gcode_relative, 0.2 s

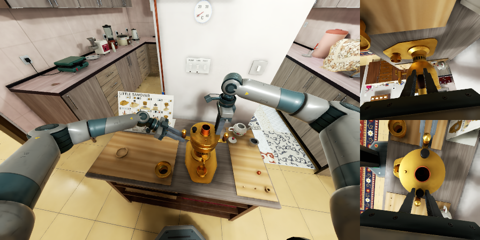R 570 -222 1041, -1 1 -100, 99 -15 -1, 33. L 593 -40 952, -12 -85 -51, 99 -14 0, 24. Camera 140 -4 1520, 73 -3 -68, -4 -100 0

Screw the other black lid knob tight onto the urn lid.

T1 G91 G1 X-0.7 Y-0.5 Z0.6 A0.0 B0.0 C6.7 S40.1
T2 G91 G1 X0.0 Y0.0 Z0.0 A0.0 B0.0 C0.0 S0.5
